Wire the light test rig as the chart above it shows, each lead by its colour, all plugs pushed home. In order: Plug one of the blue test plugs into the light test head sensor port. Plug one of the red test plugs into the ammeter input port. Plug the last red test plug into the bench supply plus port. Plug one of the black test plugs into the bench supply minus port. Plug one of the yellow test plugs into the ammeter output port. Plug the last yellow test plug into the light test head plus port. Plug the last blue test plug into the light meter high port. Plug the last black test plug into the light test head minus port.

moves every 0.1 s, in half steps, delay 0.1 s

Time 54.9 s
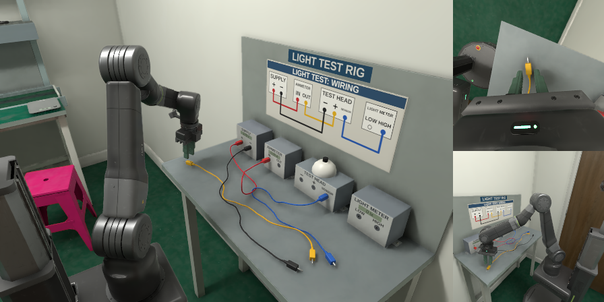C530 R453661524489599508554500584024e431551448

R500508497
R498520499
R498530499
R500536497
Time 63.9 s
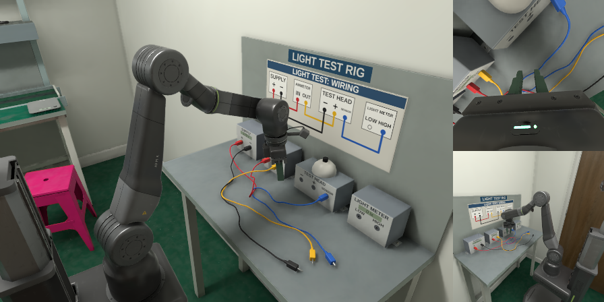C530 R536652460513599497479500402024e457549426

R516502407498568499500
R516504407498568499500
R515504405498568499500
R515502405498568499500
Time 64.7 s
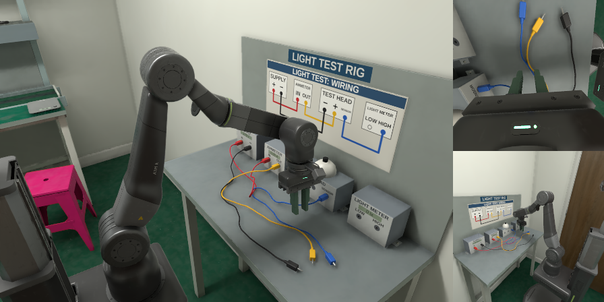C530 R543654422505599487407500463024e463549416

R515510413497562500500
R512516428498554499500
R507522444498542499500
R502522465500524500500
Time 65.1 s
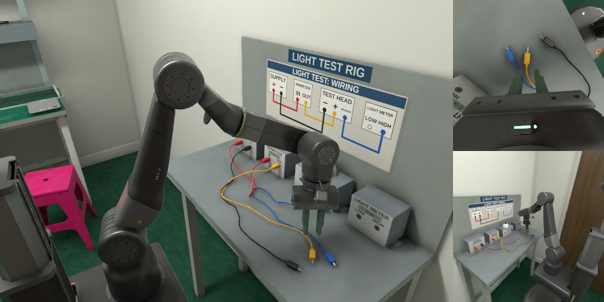C530 R547657403498599486400499510024e469551411

R501518484500510500500
R498510496498504499500
R497504500
R497502500
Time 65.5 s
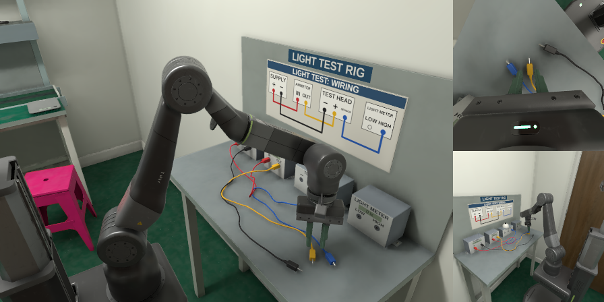C530 R548661398496599486402499522024e473552410

hold
hold
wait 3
R498498503
hold
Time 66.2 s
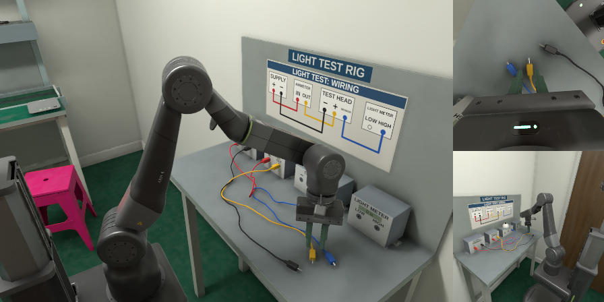C530 R548661398497599486402500522024e473553410

hold
hold
R497502500
R496508499
R494520501
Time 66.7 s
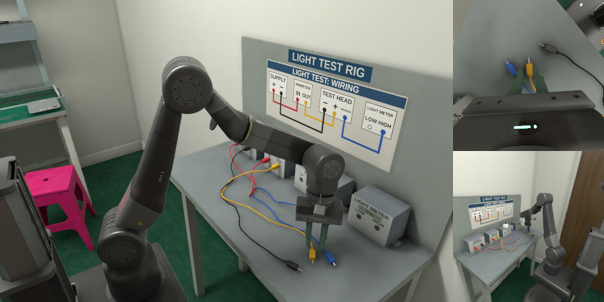C530 R548662399497599486402500522024e473553410

R496530502500502500500
R497534500
R497534500500500500476
R497524500
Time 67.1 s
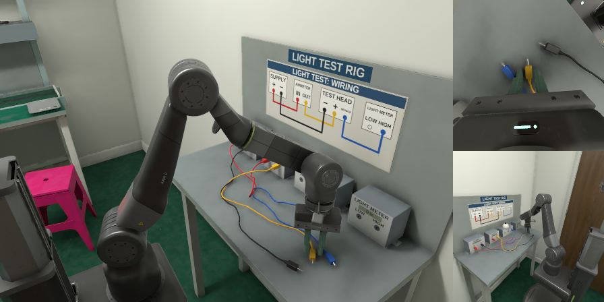C530 R547668399496599486403499523024e476554410

R497512500
hold
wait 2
R497496500
R497486500
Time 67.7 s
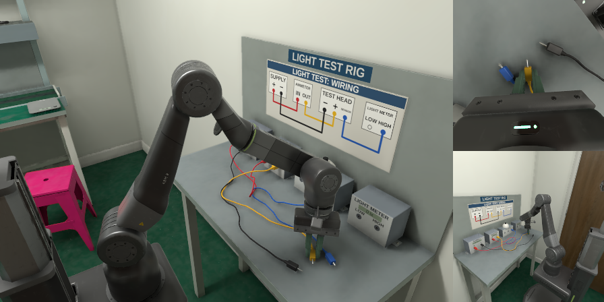C530 R547671399496599486403500522014e477555411

R499460502500498500500
R498436506500492500500
R499418516500480500500
R499416526500468500500
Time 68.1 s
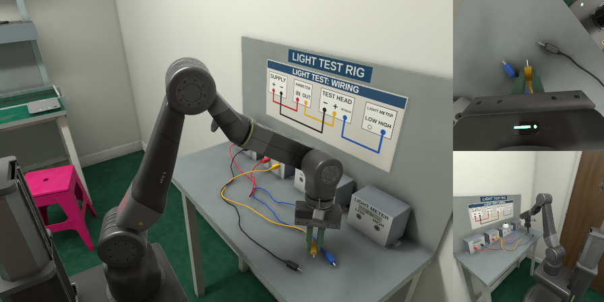C530 R547663399497599486402500520014e473553410

R500432539500454500500
R500452546500442500500
R501476552500436500500
R501492552502434501500
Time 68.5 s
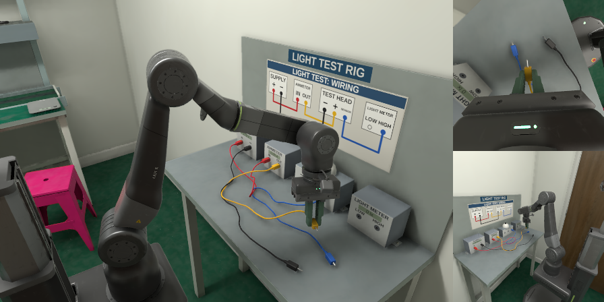C530 R547648407502599486401500486014e464549412

R501498552502434501500
R501498552500434500500
R499500553500432500500
R499500553500432500500
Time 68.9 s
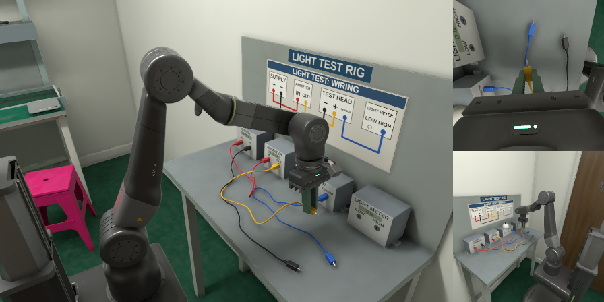C530 R548647419508599488421499439014e462548415

R501498552502434501500
R501498552502434501500
R502500553501434498500
R499500553501432498500
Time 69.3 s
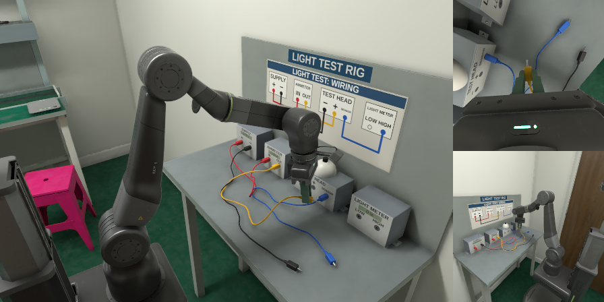C530 R548647431512599494461499408014e461548417

R498502552502432501500
R499508553502434501500
R505522552500436500500
R508538552500438500500
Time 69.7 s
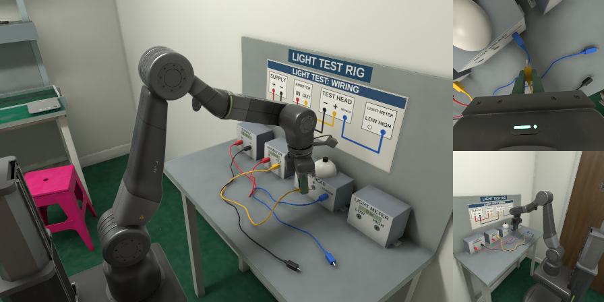C530 R549649442514599501511500401014e461549420

R511548547500448500500
R516548540500460500500
R517532529501476498500
R513516516503490500500
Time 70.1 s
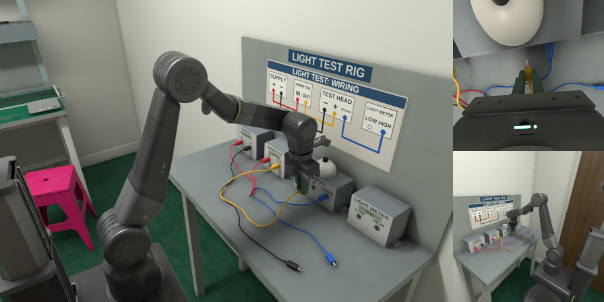C530 R552658453512599506549500413014e469553426

R507504507
R503500502500498500500
hold
R500498500
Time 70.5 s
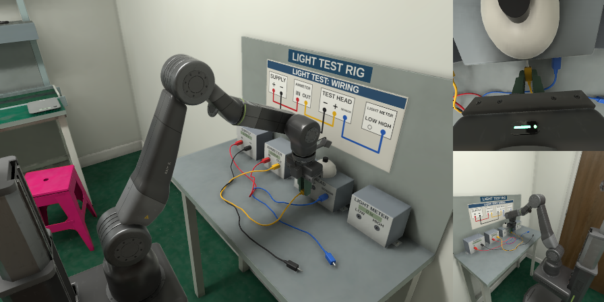C530 R554661456511599508553500416014e471555428

hold
hold
hold
R500498500
R504498501501502498500
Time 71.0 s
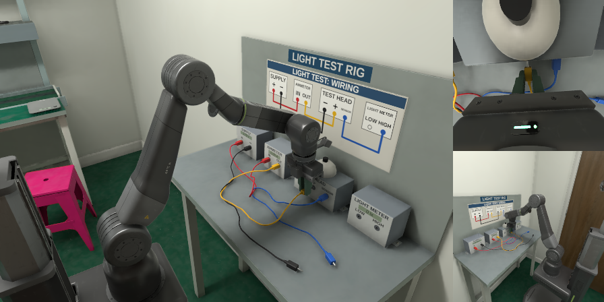C530 R554661456511599508554500416014e471555428

R508498503
R508498506
R508498506
R508498506500500497500
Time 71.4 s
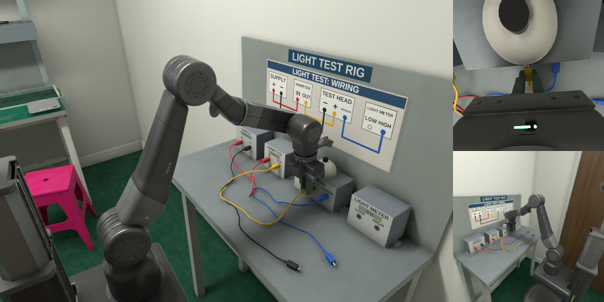C530 R556661457512599508553500415014e472556428

R510498507
R513498509502500497500
R516498509503500495500
R516498509503500495500
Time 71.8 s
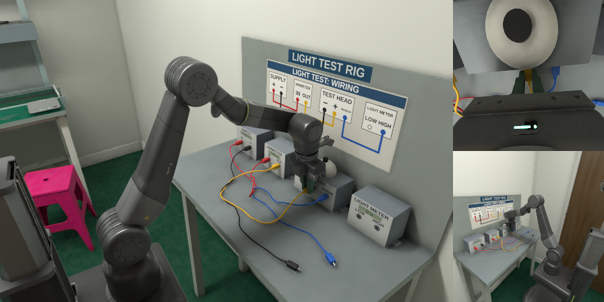C530 R557661457512599507553500415014e473557429

R519498511505500493500
R522498513
R526498516
R529498518504500491500
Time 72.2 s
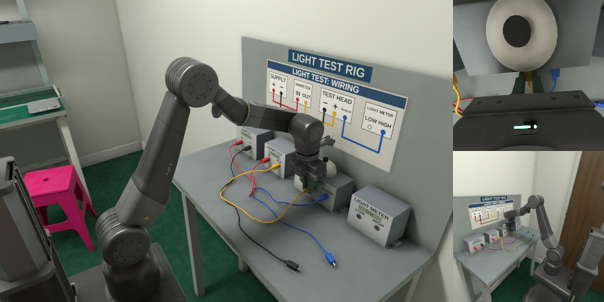C530 R558661458512599508553500415014e474557429

R532498520
R532498520
R534498521
R503502502500500500500
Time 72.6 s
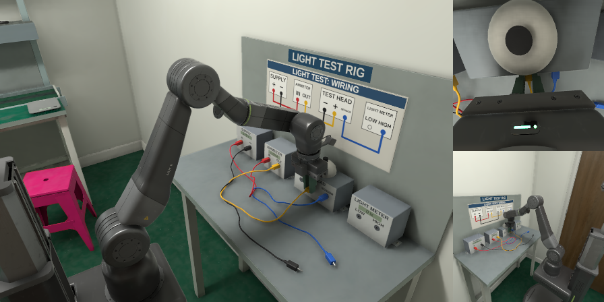C530 R559661458512599507553500415014e475558430

hold
hold
hold
hold
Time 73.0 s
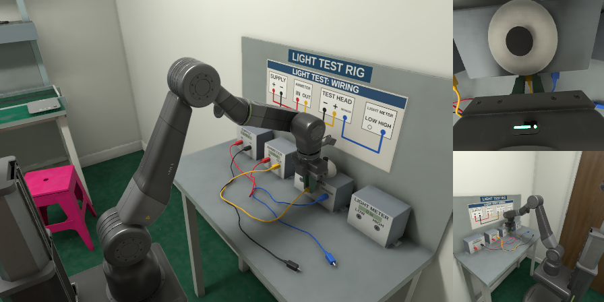C530 R559661458512599507553500415014e475558430

hold
R502504501
R498504499
hold
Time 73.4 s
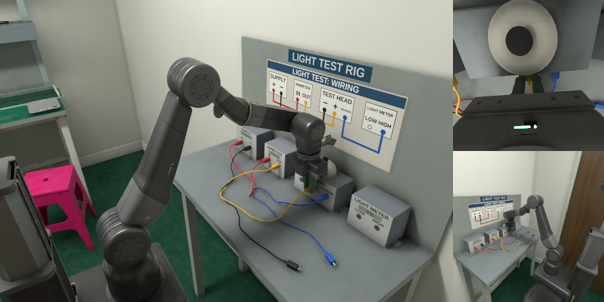C530 R559661458512599508553500415014e474557430

R496502499
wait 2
R497502498499500502510
hold
R498500499
hold
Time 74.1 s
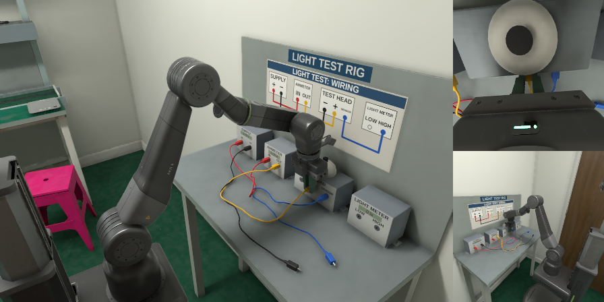C530 R559661458512599507553500415018e474557430

R500496500
R498494499
R494490498
R489484495
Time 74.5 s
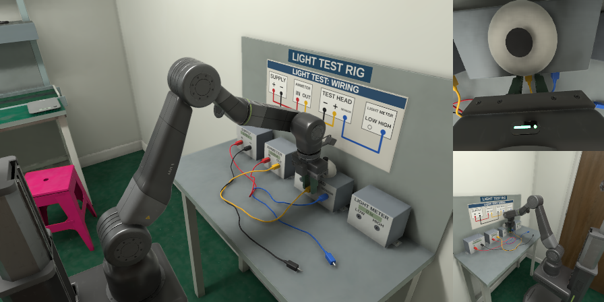C530 R559660458512599507553500415024e474557430

R484472489500502500500
R478460480500506500500
R480460469501516498500
R485472458500528500500
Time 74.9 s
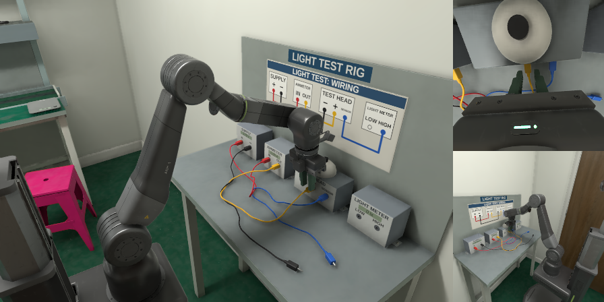C530 R555653455512599507550500413024e468553426

R493488444500544500500
R503498433500556500500
R504504427500564500500
R505504423500568500500
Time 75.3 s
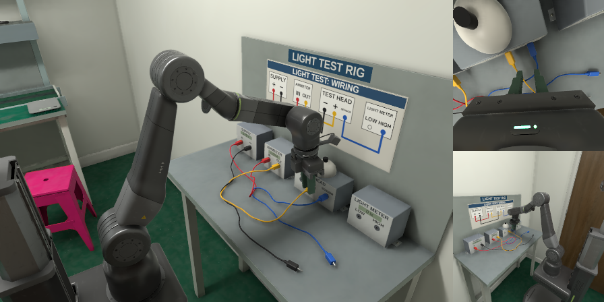C530 R554651444514599503522500402024e466551422

R503504422500568500500
R505504423500568500500
R505504423498570499500
R505506423497570500500
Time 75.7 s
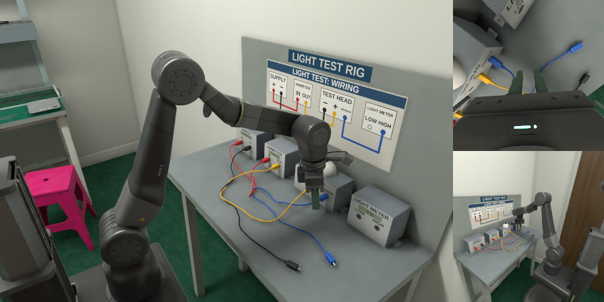C530 R556653427513599496471500404024e467551417

R505504423500568500500
R504506425500568500500
R504508425500568500500
R504510427498566499500
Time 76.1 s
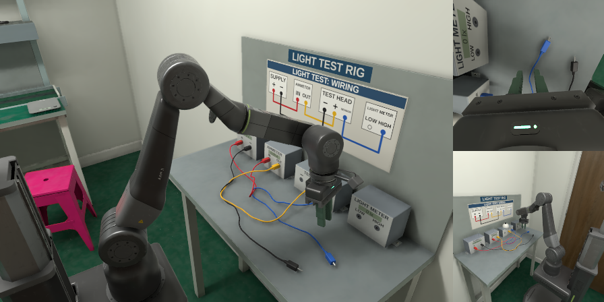C530 R557654410509599490426500433024e471552413

R502516438498556499500
R502522452500542500500
R501522471500526500500
R499518487498514499500
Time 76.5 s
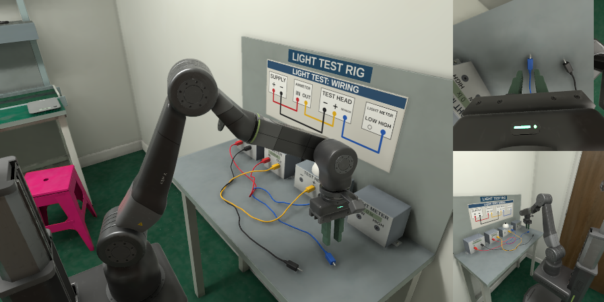C530 R559659396503599487404499472024e477555409

R496512495
R497506498
hold
hold
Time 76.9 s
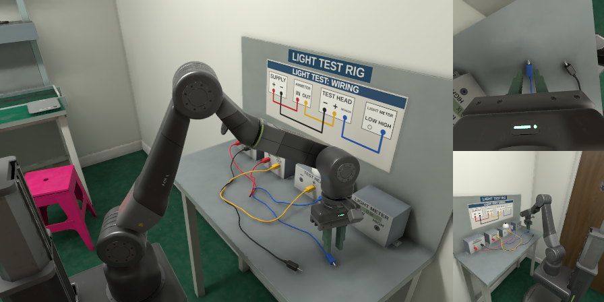C530 R558661395503599486403500475024e478555409

hold
R497502500
R496508502
R496520502
R496530502500502500500
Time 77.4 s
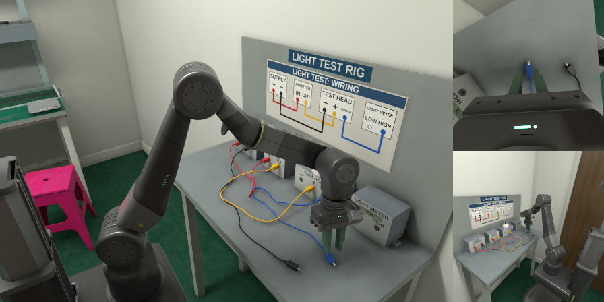C530 R558662395503599486403500475024e478556409

R496534499
R497532500500500500476
R497522500
R497510500
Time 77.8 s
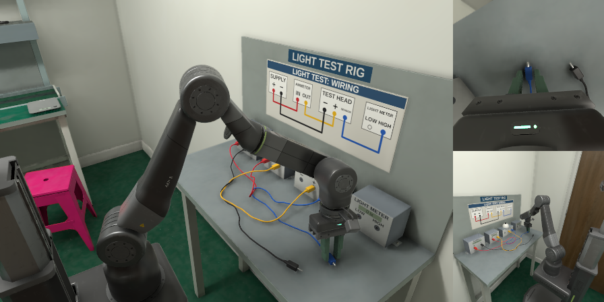C530 R558670395503599486403499476024e482558409

R497504500
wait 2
R497498500
R497488500
R500462500500498500500
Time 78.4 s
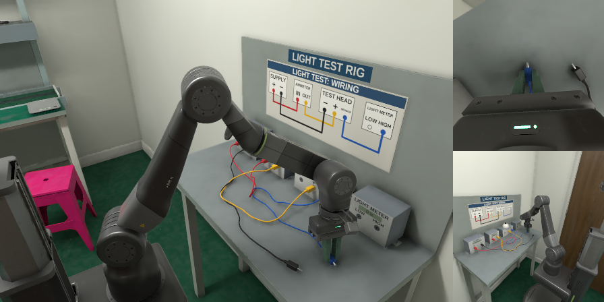C530 R558670395503599486403499476014e482558409

R502438501501492498500
R505430503500480500500
R511436505500466500500
R520456509500452500500
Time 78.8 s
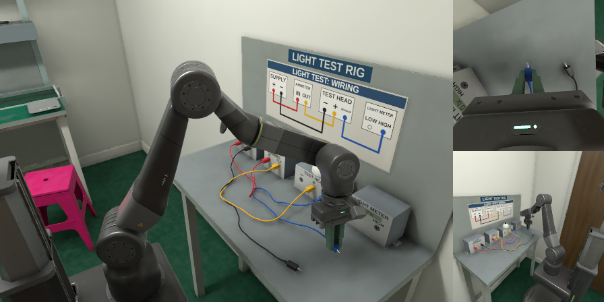C530 R559658395505599487406500465014e477555409

R525476510500440500500
R528492509500434500500
R528496509500432500500
R526498511500432500500
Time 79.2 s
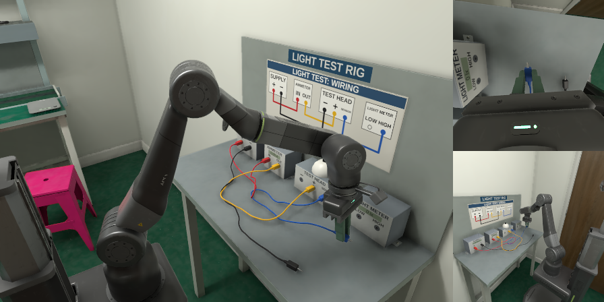C530 R565653398510599490432499427014e476554408

R526500511500432500500
R526500511500432500500
R526498511500432500500
R526500511500432500500
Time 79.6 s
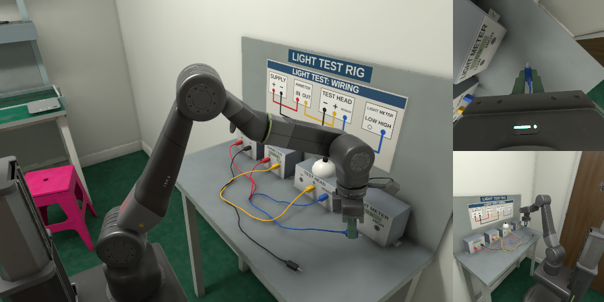C530 R572653400513599496477499403014e480556408

R528504512501432498500
R530510513501434498500
R530518513500438500500
R533524516500446500500
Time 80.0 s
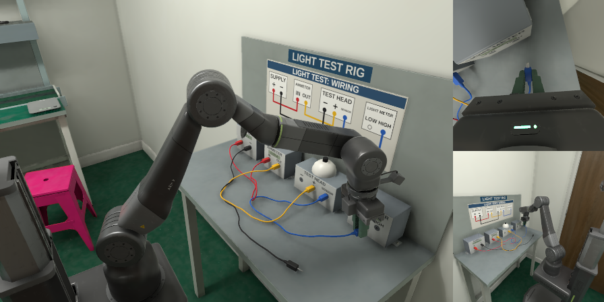C530 R579655403514599504528500404014e485560408

R532524517500458500500
R526518516500474500500
R516508511500488500500
R509502509
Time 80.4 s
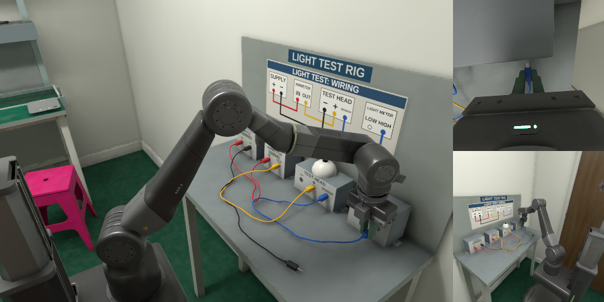C530 R585660406511599507552500415014e493566409

R504498505
hold
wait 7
R500498503
R505498503501498498500
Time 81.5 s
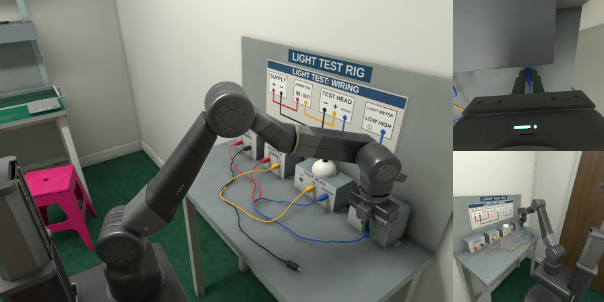C530 R587660407512599507553500415014e494567409

R507496505
R508496506
R507496507500500497500
R507498507501500496500
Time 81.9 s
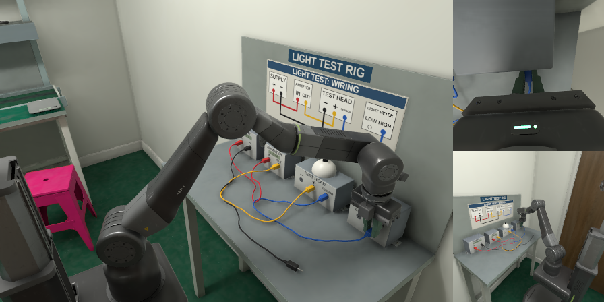C530 R588660408512599508554500416014e495568409

R510498510
R514498512503500495500
R515498510
R518498513
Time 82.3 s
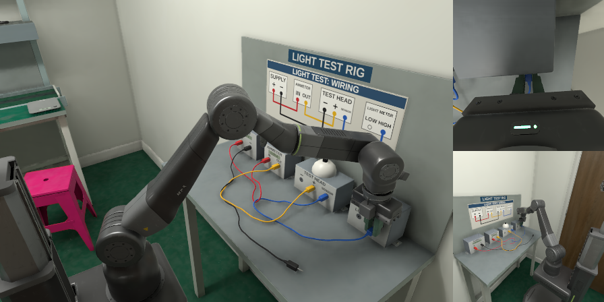C530 R589660408513599508553500415014e496569410

R521498515503500492500
R525498517504500491500
R525498517
R526498518
